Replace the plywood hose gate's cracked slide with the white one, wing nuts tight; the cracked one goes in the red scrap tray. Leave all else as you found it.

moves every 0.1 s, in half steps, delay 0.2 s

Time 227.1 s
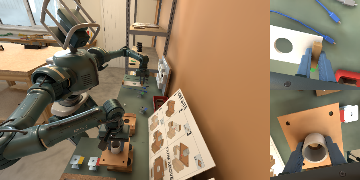C532 R486625327501600500400501505042e417579297 L522630481500600504600500494015e481577545

L492498392e566496419
L494498394502500500500e558492411
L494500394e554496405
L492500392e546498401
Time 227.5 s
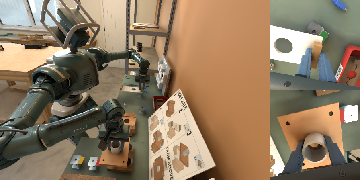C532 R486625327501600500400501505042e417579297 L521630458501600505600500494015e496577529

L492500392500500500500
L492500394
L492500394500500500500
L492500394502500500500
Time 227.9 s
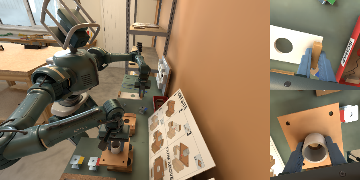C532 R486625327501600500400501505042e417579297 L519630434501600506600500494015e507577507

L492498392
L492498392e498494390
L492500392500500500500e490494392
Re502504500 L494502394e482498392
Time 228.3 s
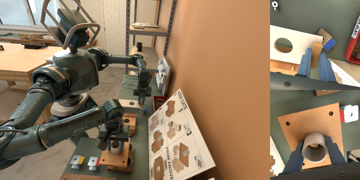C532 R486625327501600500400501505042e417579297 L518630408500600508600500494015e510576478

L494508400e474500397
L496514412500500498500
L499522446
L500530482
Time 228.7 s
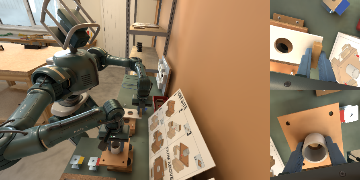C532 R486626327501600500400501505042e417580297 L516631386501600509600500495015e505576455

L502522500
hold
hold
hold
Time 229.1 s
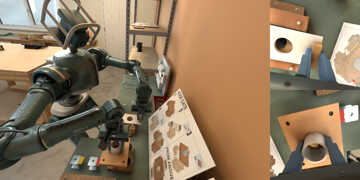C532 R486625327501600500400501505042e417580297 L516636383501600509600499495015e503579453

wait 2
L502504502
L502510502
L502512502500502502500
L500512500
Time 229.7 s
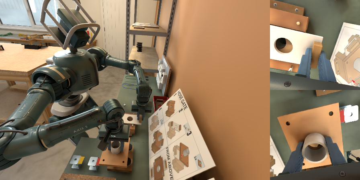C532 R486625327501600500400501505042e417580297 L516637384501600508600499495015e504579453

L500508496500498500500
L498502492500496500500
L498500496496498500500
L498502498490498502500
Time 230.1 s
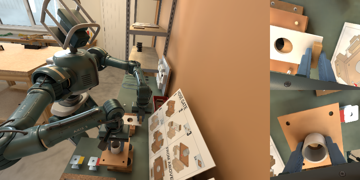C532 R486625327501600500400501505042e417580297 L517638383501600509600500495015e503580452

L500504498488498502500
L500504498488498502500
L500506500492500500500
L500506500
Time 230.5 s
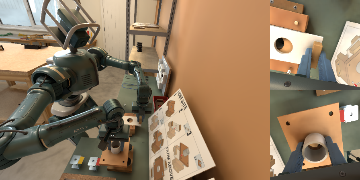C532 R486625328501600500400501505042e417580297 L516639383500600503600500495015e504581455

hold
hold
L500504500500500500515
hold
L500502500
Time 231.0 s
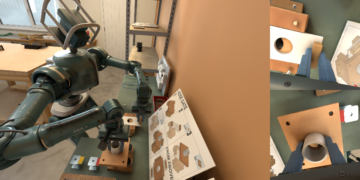C532 R486625327501600500400501505042e417580297 L516640383500600500600500495015e505582457

hold
hold
hold
L498474504500498500500
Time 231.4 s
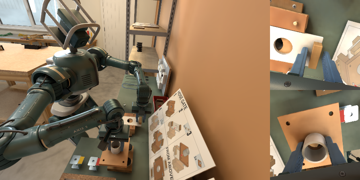C532 R486625327501600500400501505042e417580297 L516640383500600500600500495030e505582457

R500498504 L496452510500490500503
R503498528 L483452532500464500500
R509498554 L471468553500440500503e519480558
R514498580 L466484567500428502500e519488566
